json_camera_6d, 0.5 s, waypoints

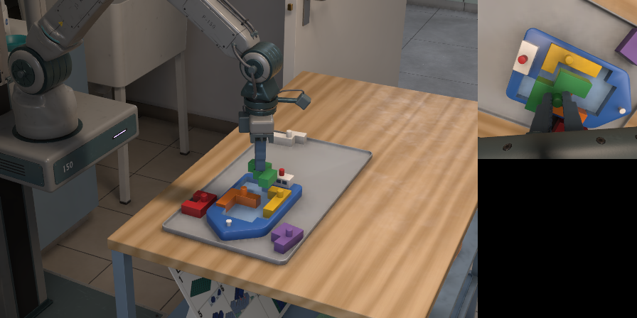R 44 8 1672, 0 89 46, 3 46 -89, 13. Base. Camera 885, 0 -89 -46
{"arm": {"position": [0.044, 0.008, 1.672], "rotation": [1.000, -0.014, 0.027, 0.031, 0.461, -0.887], "gripper": 0.013}, "base": [0.000, 0.000, 0.000]}

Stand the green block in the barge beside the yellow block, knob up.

{"arm": {"position": [0.044, 0.021, 1.680], "rotation": [0.999, -0.016, 0.031, 0.035, 0.461, -0.887], "gripper": 0.000}, "base": [0.000, 0.000, 0.000]}
